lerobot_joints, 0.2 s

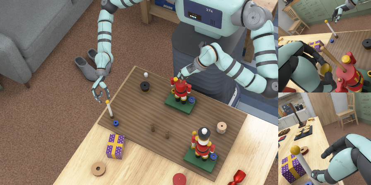R joints 24 62 -40 93 -2 -10 145, 573 -299 132, 45 78 -43, 86 -50 0, 17, tips 13 18 104, 13 60 105, 6 36 62. L joints 53 45 -39 137 89 -104 84, 366 36 270, -11 -14 -98, -80 60 0, 8, tips 15 -25 90, 15 -52 92, 5 -38 53. Torso joints 288. Base. Camera 1243 452 1755, -41 -32 -85, -50 86 -9
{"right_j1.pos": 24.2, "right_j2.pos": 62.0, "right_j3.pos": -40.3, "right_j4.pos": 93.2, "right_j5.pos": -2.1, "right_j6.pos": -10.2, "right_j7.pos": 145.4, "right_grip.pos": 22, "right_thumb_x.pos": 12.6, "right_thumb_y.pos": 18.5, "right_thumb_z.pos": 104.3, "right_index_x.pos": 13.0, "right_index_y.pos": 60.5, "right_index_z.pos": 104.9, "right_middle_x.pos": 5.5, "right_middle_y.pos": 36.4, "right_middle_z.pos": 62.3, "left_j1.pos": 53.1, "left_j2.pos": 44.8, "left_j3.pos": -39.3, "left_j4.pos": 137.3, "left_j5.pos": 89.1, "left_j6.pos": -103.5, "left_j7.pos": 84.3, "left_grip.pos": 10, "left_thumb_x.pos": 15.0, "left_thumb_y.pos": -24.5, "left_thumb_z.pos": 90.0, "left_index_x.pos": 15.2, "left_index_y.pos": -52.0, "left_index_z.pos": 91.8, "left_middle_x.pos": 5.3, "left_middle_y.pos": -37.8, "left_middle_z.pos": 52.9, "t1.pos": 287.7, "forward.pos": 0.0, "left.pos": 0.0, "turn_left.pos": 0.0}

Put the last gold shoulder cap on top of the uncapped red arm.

{"right_j1.pos": 24.1, "right_j2.pos": 61.9, "right_j3.pos": -40.3, "right_j4.pos": 93.2, "right_j5.pos": -2.2, "right_j6.pos": -10.1, "right_j7.pos": 145.4, "right_grip.pos": 22, "right_thumb_x.pos": 12.7, "right_thumb_y.pos": 18.3, "right_thumb_z.pos": 104.3, "right_index_x.pos": 12.9, "right_index_y.pos": 59.7, "right_index_z.pos": 105.0, "right_middle_x.pos": 4.7, "right_middle_y.pos": 36.4, "right_middle_z.pos": 61.9, "left_j1.pos": 47.0, "left_j2.pos": 43.0, "left_j3.pos": -41.1, "left_j4.pos": 136.7, "left_j5.pos": 81.5, "left_j6.pos": -101.2, "left_j7.pos": 80.0, "left_grip.pos": 0, "left_thumb_x.pos": 14.7, "left_thumb_y.pos": -28.4, "left_thumb_z.pos": 88.1, "left_index_x.pos": 16.2, "left_index_y.pos": -45.5, "left_index_z.pos": 88.7, "left_middle_x.pos": 5.2, "left_middle_y.pos": -37.3, "left_middle_z.pos": 53.6, "t1.pos": 288.1, "forward.pos": 0.1, "left.pos": 0.2, "turn_left.pos": 0.0}
